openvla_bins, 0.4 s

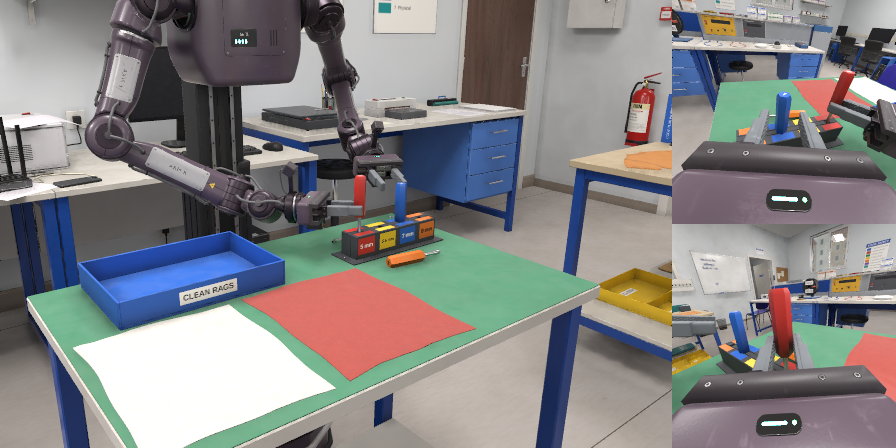R 47 -33 1275, 98 3 -22, -22 29 -93, 25. L 129 -91 1381, 29 48 -82, -95 8 -29, 42. Base. Camera 1264, 1 -95 -31

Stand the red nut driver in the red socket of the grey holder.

128 147 135 128 128 128 0 128 128 128 128 128 128 98 128 128 128
